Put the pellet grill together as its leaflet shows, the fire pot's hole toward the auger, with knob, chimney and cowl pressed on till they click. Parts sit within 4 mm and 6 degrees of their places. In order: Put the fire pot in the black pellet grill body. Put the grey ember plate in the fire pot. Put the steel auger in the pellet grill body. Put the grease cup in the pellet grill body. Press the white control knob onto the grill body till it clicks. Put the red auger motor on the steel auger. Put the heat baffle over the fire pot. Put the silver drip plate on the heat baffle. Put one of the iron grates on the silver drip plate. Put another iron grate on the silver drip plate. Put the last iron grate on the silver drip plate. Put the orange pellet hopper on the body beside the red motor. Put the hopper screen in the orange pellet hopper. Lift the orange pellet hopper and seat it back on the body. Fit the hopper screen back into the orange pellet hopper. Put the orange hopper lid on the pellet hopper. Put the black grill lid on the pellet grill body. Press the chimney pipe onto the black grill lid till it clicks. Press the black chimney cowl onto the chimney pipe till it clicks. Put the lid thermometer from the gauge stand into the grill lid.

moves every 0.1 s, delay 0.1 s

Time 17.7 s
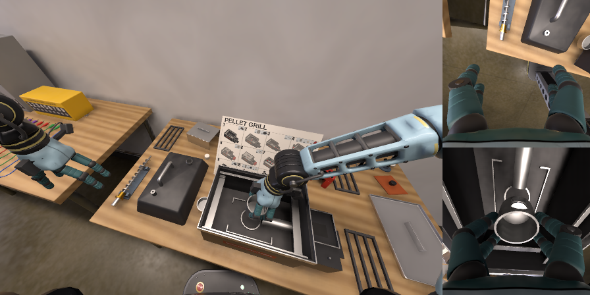C547 R528629305483598502486500401055t519465631i519537631m481536631r481467631e595526289 L401589310500600500600500499112t519566631i519434631m481434631r481566631e370552242 E500547

R501514498
hold
hold
hold
hold
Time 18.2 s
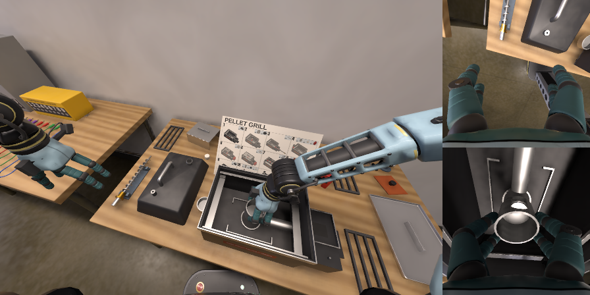C547 R528632305482598503486500401055t519465631i519537631m481536631r481467631e594527291 L401589310500600500600500499112t519566631i519434631m481434631r481566631e370552242 E500547

R501499499
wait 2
R502499499
Ri501473494m501474494r501524494
hold
Ri501473494m501474494r501524494
Ri501473494m501474494r501524494
Ri501473494m501474494r501524494
Ri501473494m501474494r501524494
Ri501473494m501474494r501524494
R499500499499499499500i501473494m501474494r501524494e499504502
R497501499i501473494m501474494r501524494e500508503
R497502499i501473494m501474494r501524494e502511503
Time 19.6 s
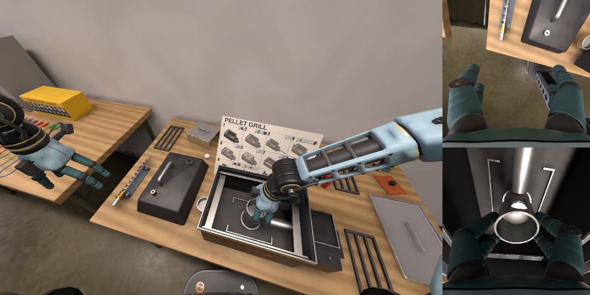C547 R528632305483598502487500401055t519465631i519536631m481536631r481467631e594528291 L401589310500600500600500499112t519566631i519434631m481434631r481566631e370552242 E500547

R498502499i501473494m501474494r501524494e503511502
R500504499i501473494m501474494r501524494
R501505499i502473494m502474494r502524494
R501507499i502473494m502474494r502524494
R501507499t499515498i502473494m502474494r502524494
